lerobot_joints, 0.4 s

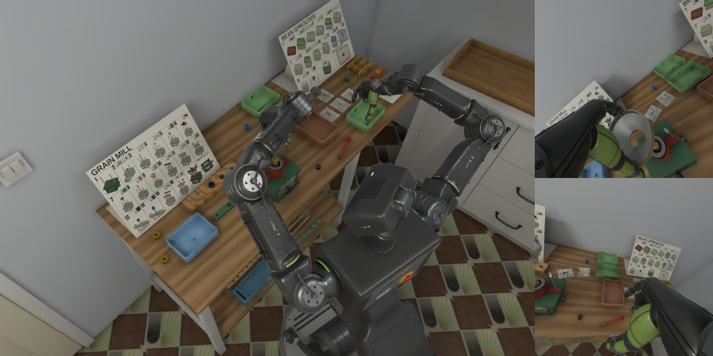R joints 144 71 -108 109 -82 81 -127, 438 -311 320, 4 25 -97, 98 -18 -1, 53, tips 15 0 125, 15 92 125, 7 44 74, -10 40 66, -21 39 60. L joints 128 6 -102 76 92 -87 81, 527 -19 298, -1 1 -100, -97 -24 1, 96, tips 15 10 124, 24 -101 125, 6 -100 126, -10 -43 55, -22 -42 51. Torso joints 337. Base. Camera -218 490 1287, 49 -31 -81, -55 -83 -1
{"right_j1.pos": 143.9, "right_j2.pos": 71.0, "right_j3.pos": -108.3, "right_j4.pos": 108.8, "right_j5.pos": -82.1, "right_j6.pos": 81.4, "right_j7.pos": -126.6, "right_grip.pos": 55, "right_thumb_x.pos": 15.2, "right_thumb_y.pos": 0.4, "right_thumb_z.pos": 124.5, "right_index_x.pos": 15.2, "right_index_y.pos": 92.4, "right_index_z.pos": 125.2, "right_middle_x.pos": 6.5, "right_middle_y.pos": 43.6, "right_middle_z.pos": 74.4, "right_ring_x.pos": -9.7, "right_ring_y.pos": 40.2, "right_ring_z.pos": 65.8, "right_little_x.pos": -21.2, "right_little_y.pos": 39.3, "right_little_z.pos": 59.8, "left_j1.pos": 127.6, "left_j2.pos": 6.0, "left_j3.pos": -102.0, "left_j4.pos": 76.2, "left_j5.pos": 91.7, "left_j6.pos": -87.4, "left_j7.pos": 81.0, "left_grip.pos": 100, "left_thumb_x.pos": 15.2, "left_thumb_y.pos": 10.4, "left_thumb_z.pos": 123.6, "left_index_x.pos": 23.6, "left_index_y.pos": -100.6, "left_index_z.pos": 124.8, "left_middle_x.pos": 6.1, "left_middle_y.pos": -100.4, "left_middle_z.pos": 125.6, "left_ring_x.pos": -9.9, "left_ring_y.pos": -43.3, "left_ring_z.pos": 55.3, "left_little_x.pos": -21.9, "left_little_y.pos": -41.6, "left_little_z.pos": 50.8, "t1.pos": 336.6, "forward.pos": 0.0, "left.pos": 0.0, "turn_left.pos": 0.0}

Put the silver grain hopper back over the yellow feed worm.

{"right_j1.pos": 143.9, "right_j2.pos": 71.0, "right_j3.pos": -108.3, "right_j4.pos": 108.9, "right_j5.pos": -82.2, "right_j6.pos": 81.4, "right_j7.pos": -126.6, "right_grip.pos": 55, "right_thumb_x.pos": 15.1, "right_thumb_y.pos": -0.3, "right_thumb_z.pos": 124.5, "right_index_x.pos": 15.2, "right_index_y.pos": 92.3, "right_index_z.pos": 125.2, "right_middle_x.pos": 6.6, "right_middle_y.pos": 43.6, "right_middle_z.pos": 75.1, "right_ring_x.pos": -9.7, "right_ring_y.pos": 40.3, "right_ring_z.pos": 65.7, "right_little_x.pos": -21.1, "right_little_y.pos": 39.3, "right_little_z.pos": 59.8, "left_j1.pos": 123.9, "left_j2.pos": 6.6, "left_j3.pos": -104.6, "left_j4.pos": 81.7, "left_j5.pos": 88.3, "left_j6.pos": -84.4, "left_j7.pos": 86.2, "left_grip.pos": 84, "left_thumb_x.pos": 15.8, "left_thumb_y.pos": -16.0, "left_thumb_z.pos": 127.9, "left_index_x.pos": 23.1, "left_index_y.pos": -84.9, "left_index_z.pos": 127.1, "left_middle_x.pos": 6.3, "left_middle_y.pos": -89.2, "left_middle_z.pos": 126.1, "left_ring_x.pos": -10.0, "left_ring_y.pos": -43.6, "left_ring_z.pos": 55.2, "left_little_x.pos": -21.5, "left_little_y.pos": -41.6, "left_little_z.pos": 50.8, "t1.pos": 336.8, "forward.pos": 0.1, "left.pos": -0.1, "turn_left.pos": 0.0}
